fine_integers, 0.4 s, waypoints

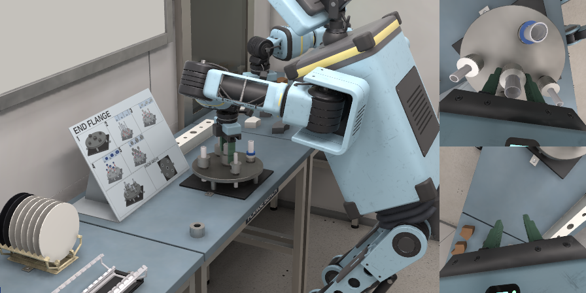R 457 -274 166, 0 1 -100, 71 70 1, 44. L 448 -1 81, 0 0 -100, -76 65 0, 48. Base. Camera -411 1769 908, 42 -83 -37, -90 -45 -1
45701,-27429,16608,-12149,-28937,-131,4364,44813,-141,8116,13094,-28551,-17,4772,0,0,0

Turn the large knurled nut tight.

45690,-27407,16587,-12149,-28937,-132,4364,44833,-146,8118,11389,-29273,-18,4070,16,-8,0
